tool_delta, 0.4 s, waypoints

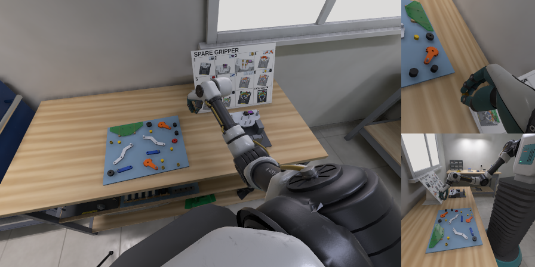R -25 615 592, -5 100 5, -77 -7 63, 3, tips 15 39 125, 24 55 125, 6 59 126, -10 42 59, -22 41 53. Base. Head -31 53. Camera 1493, 0 80 59, 100 0 0

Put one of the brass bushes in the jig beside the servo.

R444422468500503473497t500509497i499497499m500494498r500501498l500501498 B500500500 E500500
